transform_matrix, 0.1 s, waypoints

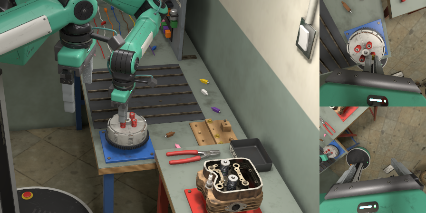R 393 -423 502, 0 0 -100, 0 -100 0, 110. L 382 16 129, 0 0 -100, -6 -100 0, 9. Base. Camera 728 -1355 1138, -13 82 -56, 98 20 5
right matrix: 1.000 0.001 -0.001 0.393 0.001 -1.000 0.001 -0.423 -0.001 -0.001 -1.000 0.502; gripper: 0.110
left matrix: 0.998 -0.056 0.001 0.382 -0.056 -0.998 -0.005 0.016 0.001 0.005 -1.000 0.129; gripper: 0.009
base: 0.000 0.000 0.000

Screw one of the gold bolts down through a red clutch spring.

right matrix: 1.000 0.000 -0.001 0.394 0.000 -1.000 0.001 -0.424 -0.001 -0.001 -1.000 0.502
left matrix: 0.860 -0.511 -0.003 0.383 -0.511 -0.860 -0.013 0.015 0.004 0.012 -1.000 0.118; gripper: 0.000
base: 0.000 -0.001 -0.001
